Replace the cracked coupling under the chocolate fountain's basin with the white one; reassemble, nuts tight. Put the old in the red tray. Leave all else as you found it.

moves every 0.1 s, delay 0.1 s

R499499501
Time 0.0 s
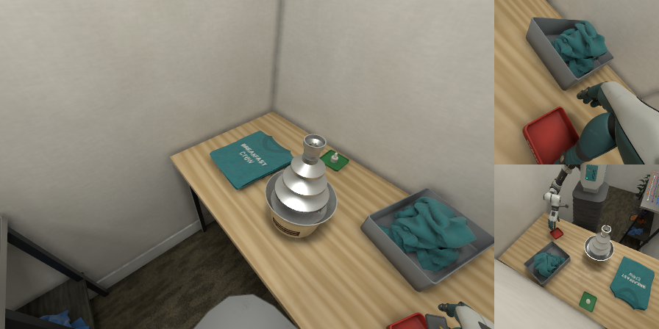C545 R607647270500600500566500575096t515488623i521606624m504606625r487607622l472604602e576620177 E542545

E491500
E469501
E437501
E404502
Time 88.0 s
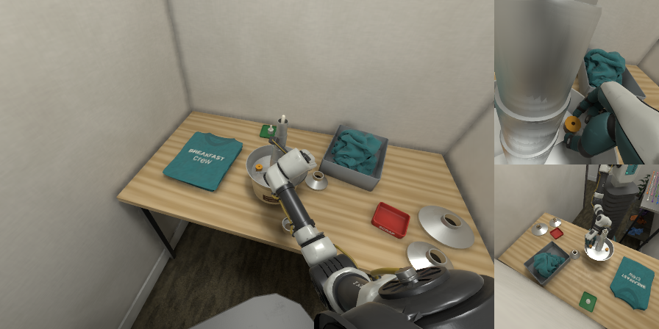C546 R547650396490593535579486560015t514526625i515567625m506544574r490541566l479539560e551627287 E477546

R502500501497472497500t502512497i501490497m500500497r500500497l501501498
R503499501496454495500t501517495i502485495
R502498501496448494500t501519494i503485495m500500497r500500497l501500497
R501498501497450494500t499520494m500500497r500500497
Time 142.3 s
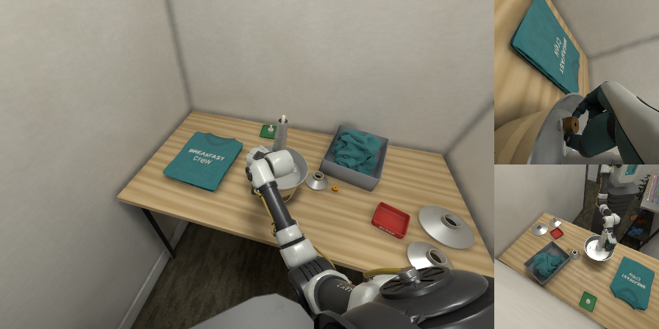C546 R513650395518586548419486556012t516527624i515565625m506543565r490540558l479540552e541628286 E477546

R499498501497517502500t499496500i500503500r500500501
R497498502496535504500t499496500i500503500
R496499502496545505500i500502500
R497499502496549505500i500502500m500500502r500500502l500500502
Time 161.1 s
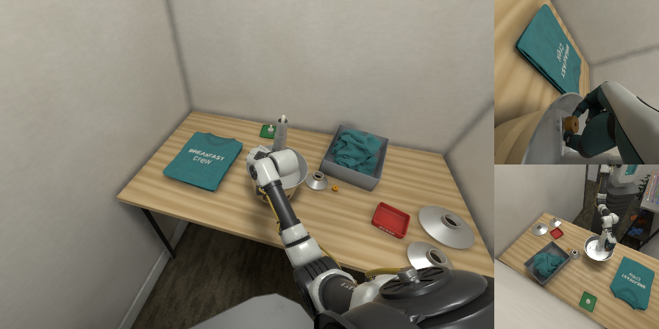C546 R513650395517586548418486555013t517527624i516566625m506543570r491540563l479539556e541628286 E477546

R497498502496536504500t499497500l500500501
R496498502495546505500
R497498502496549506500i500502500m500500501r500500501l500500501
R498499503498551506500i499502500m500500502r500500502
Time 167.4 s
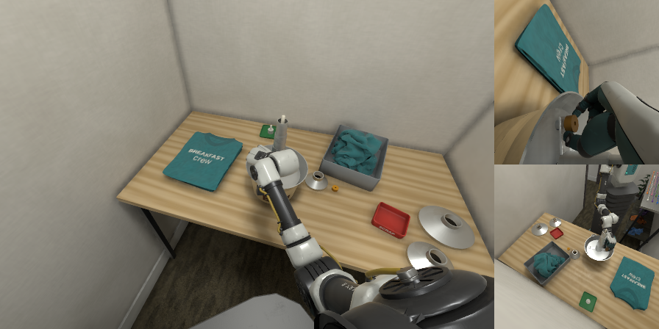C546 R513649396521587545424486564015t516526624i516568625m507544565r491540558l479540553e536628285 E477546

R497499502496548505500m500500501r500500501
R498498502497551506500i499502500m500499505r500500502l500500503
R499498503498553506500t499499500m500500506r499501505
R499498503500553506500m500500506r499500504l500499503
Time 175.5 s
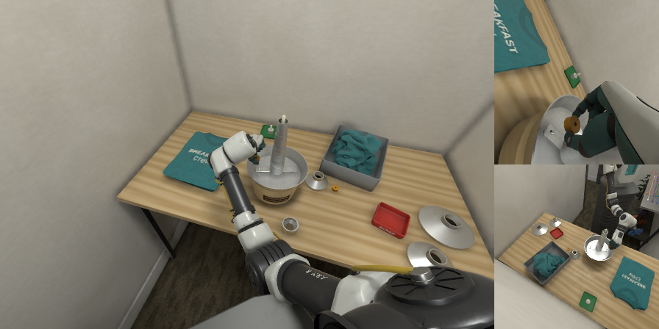C546 R509638396537592516491486599013t514527624i516565625m507545563r490543556l478542551e515620292 E477546

R491483506499486501500
R489478508499483501500
R487476509499481501500
R486475509499480501500
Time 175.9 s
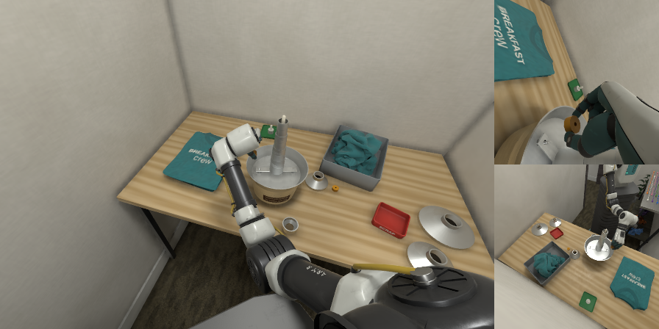C546 R506633399533592521475487596013t514527624i516565625m507545563r490543556l478542551e515619295 E477546

R486475509499479501500
R486479507499479501500
R485486502499480501500
R484497494499480501500
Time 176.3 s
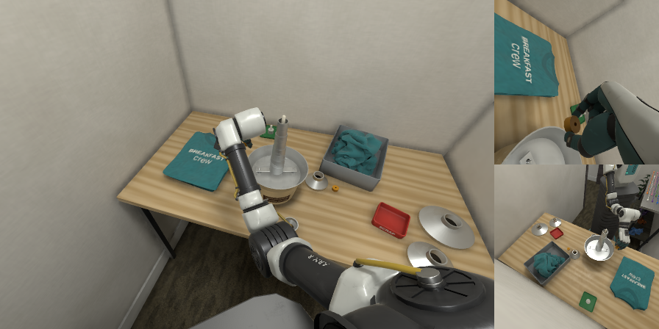C546 R500624403525593527449489585013t514527624i516565625m507545563r490543556l478542551e517615301 E477546

R482507486499480501500
R481517480499480501500
R480521477499480501500
R480523477499480501500
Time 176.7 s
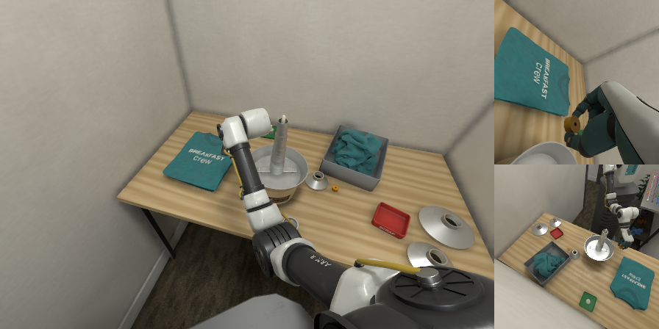C546 R492628398515594532425489566013t514527624i516565625m507545563r490543556l478542551e519618298 E477546

R480524476498480501500t502513497i501487496
R482526475498481501500
R485529474498482501500
R491534471498484501500t502514496i502487496
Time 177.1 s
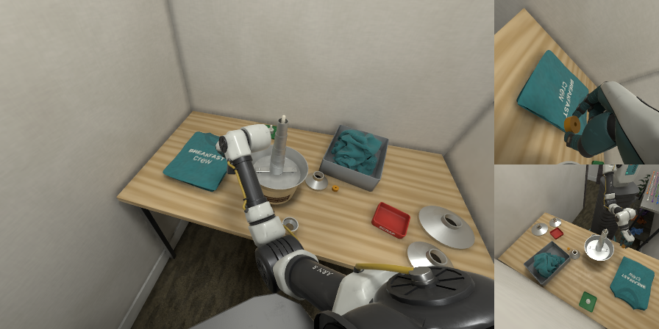C546 R485637390506594533412490546013t515527624i515565625m507545563r490543556l478542551e521621294 E477546

R497539468498485501500
R501542466499487501500t502515496i502486496
R503544465499487501500
R503545468498489501500
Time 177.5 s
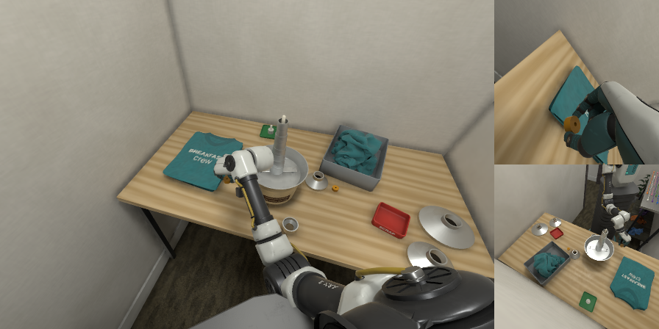C546 R483653378498595531404490526013t515527624i515564625m507545563r490543556l478542551e526627285 E477546

R503543472498490501500t501516496i502485495
R502540479499493501500
R501535488500496500500i503484495
R500529495500498500500t502517495
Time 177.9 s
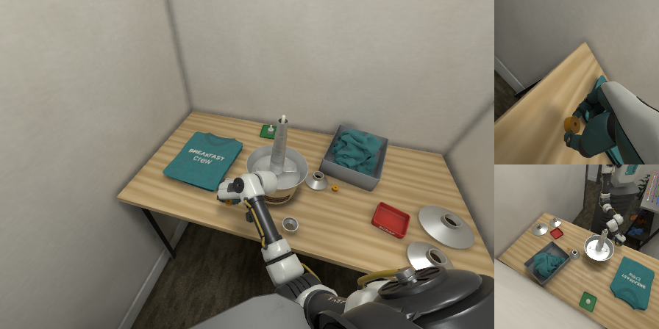C546 R484671367493595529401489513013t515527624i515564625m507545563r490543556l478542551e531631277 E477546

R500522498
R500515499
R499508499i502485495
R499503500t501508498i501493498
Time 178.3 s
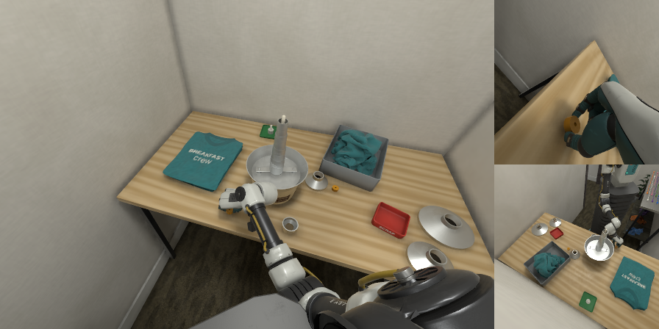C546 R484682366492596529401489511013t515527624i516564625m507545563r490543556l478542551e532631276 E477546

Rt500499500i500501500
Rt500497500i500502500
Rt500495500i500504500
Rt500493500i500506500m500499503r500498502l500499502
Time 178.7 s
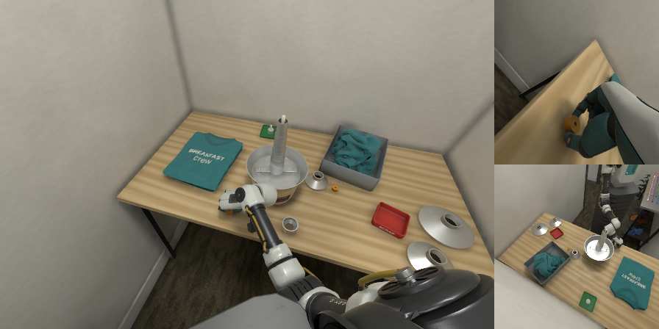C546 R484682366492595529401489511015t515526624i516567625m507545563r490543556l478542551e532631276 E477546

Rt501493500i500506500m500499507r500497504l500499503
Rt501494500i499504500m500499509r500498507l501498506
Rt501495501l500500504
Rt501496501m500500505r500500504l500500502
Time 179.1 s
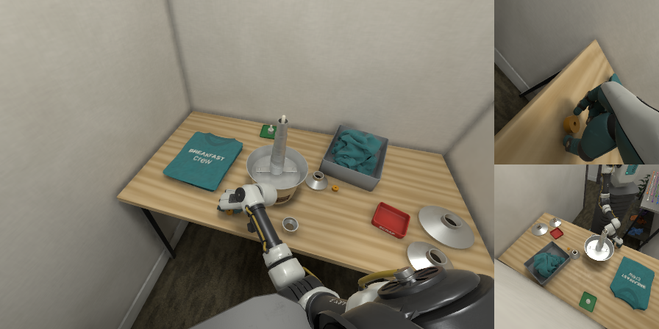C546 R484682366492595529401489511023t514520624i515573625m507543570r490540561l479540555e532631276 E477546

Rl500500502
Rr500500502
Rr500500502
Rt502497500l500500502
R500499499
R500493499r500500501
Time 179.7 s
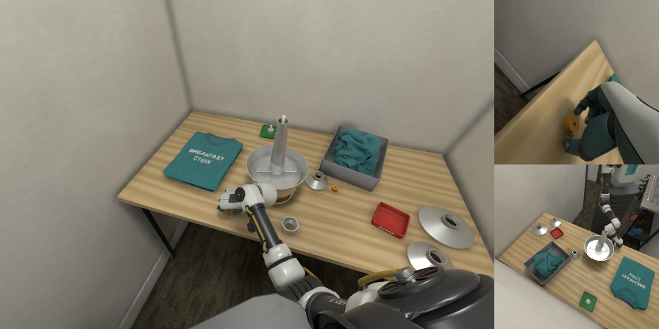C546 R484682366492595529401489511024t515520624i515573625m507543574r490540565l478540558e532631276 E477546

R499485499t501499501l501499501
R498471500499501501500t500501500
R497460501497502502500t499503500
R495451504495504503500
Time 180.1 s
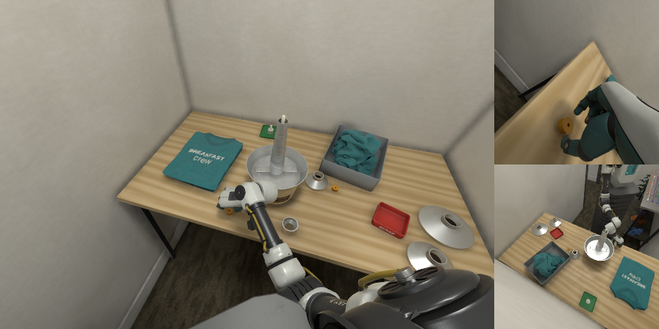C546 R484674366492596528401488512025t516518625i515573625m507543574r490540566l479539560e532631277 E477546

R494447507492506504500t499494500i500508500
R493445509489508506500t500483500i500518500
R492444510487510507500
R491444510486510508500
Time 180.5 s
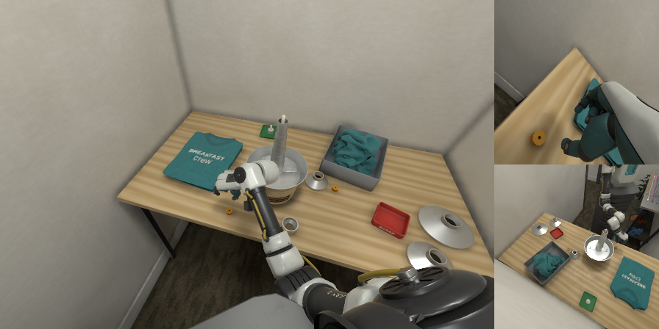C546 R482656368488597519403484521034t515513625i515581625m507543574r490540566l479539560e531629282 E477546

R491444509486510508500
R491443509486510508500
R491444509486511507500
R491444510486511507500
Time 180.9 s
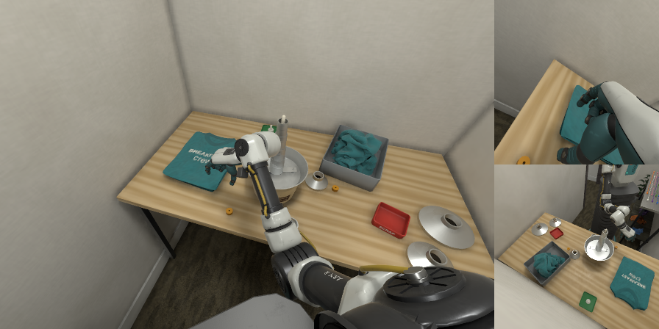C546 R478632372478598500411480540050t515502624i515591625m507543574r490540566l479539560e528621297 E477546

R491444509486510508500
R492444509486510508500
R492444509487510508500
R492445508487510508500
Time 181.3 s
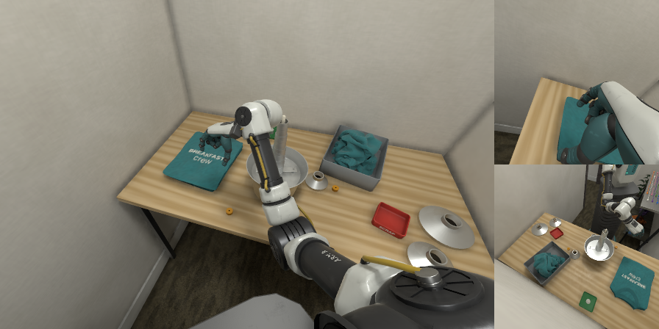C546 R474609376467593485420480557050t515502624i515591625m507543574r490540566l479539560e527612308 E477546

R492445508486510507500
R492448508487510507500
R493453507489509506500
R494464504491507505500
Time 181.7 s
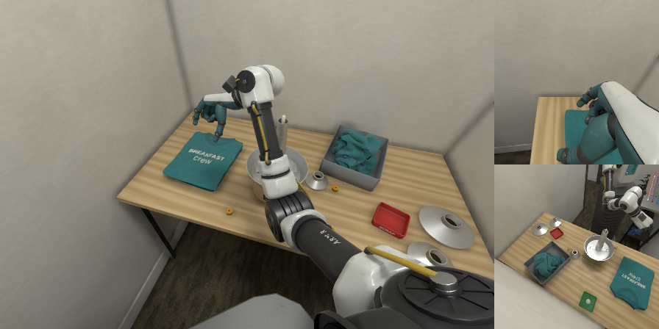C546 R470588379455585474431484570050t515502624i515591625m507543574r490540566l479539560e524602317 E477546

R496475502494505504500
R498488500
hold
hold
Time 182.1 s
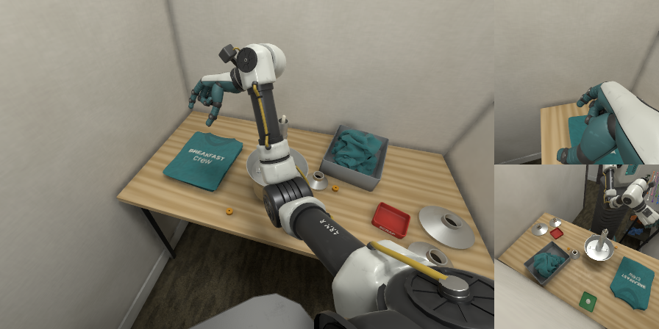C546 R469580380449581471436487575050t515502624i515591625m507543574r490540566l479539560e524598320 E477546

hold
hold
R499499498
hold
R499499498
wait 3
B500498499
B499491496
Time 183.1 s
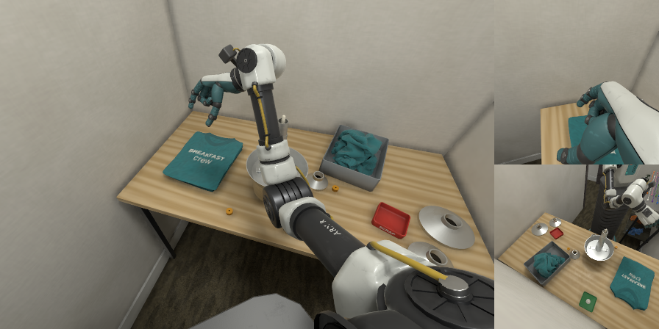C546 R469580380449581471436487575050t515502624i515591625m507543574r490540566l479539560e524599319 E477546

B498483492
B497474488
B497467485
B496460482
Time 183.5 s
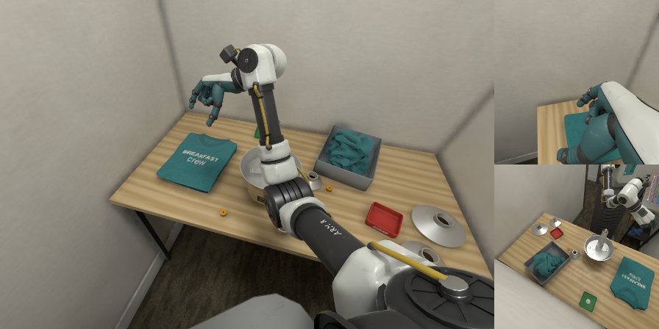C546 R470580380450582471435487575050t515502624i515591625m507543574r490540566l479539560e526599320 E477546

B495456480
B494453479
B494453479
B494453478
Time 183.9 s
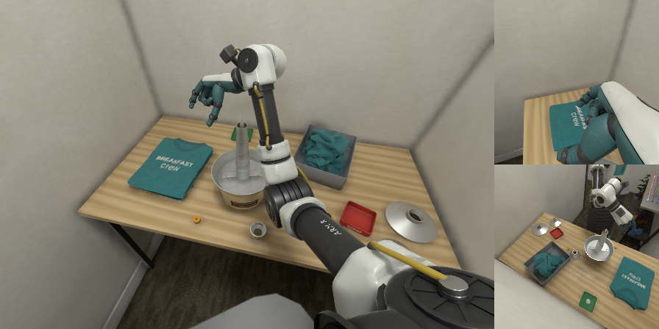C546 R469580380449581471436487575050t515502624i515591625m507543574r490540566l479539560e528599320 E477546

B495455479
B495458481
B496463483
B497470486
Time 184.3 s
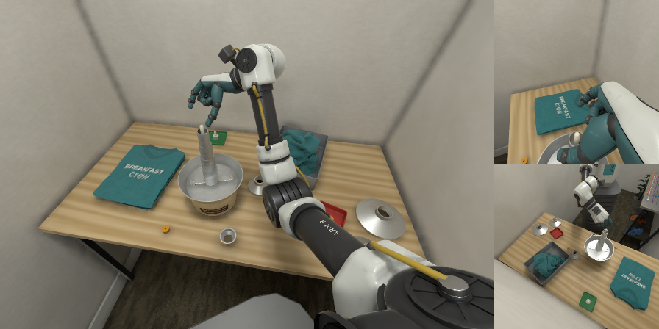C546 R469580380449581471435487575050t515502624i515591625m507543574r490540566l479539560e523599319 E477546

B498477490
B498486494
hold
hold
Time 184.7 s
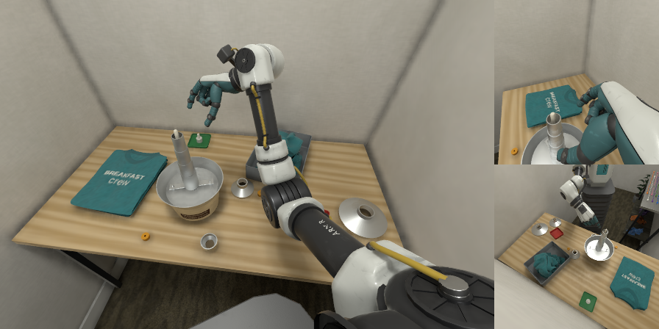C546 R468580380449581471436487575050t515502624i515591625m507543574r490540566l479539560e521599319 E477546

hold
hold
hold
hold
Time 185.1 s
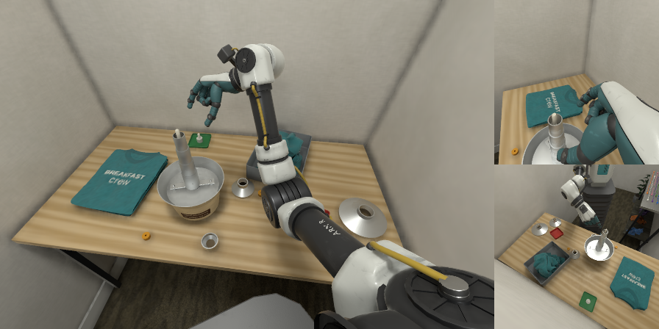C546 R469580380450581471435487575050t515502624i515591625m507543574r490540566l479539560e525599320 E477546

hold
hold
hold
hold
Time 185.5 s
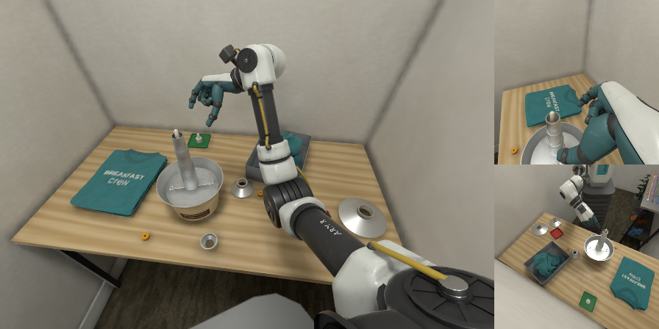C546 R469580380449581471436487575050t515502624i515591625m507543574r490540566l479539560e523599319 E477546

hold
R499505499499501501500
R499514500498502501500
R498527502496503502500
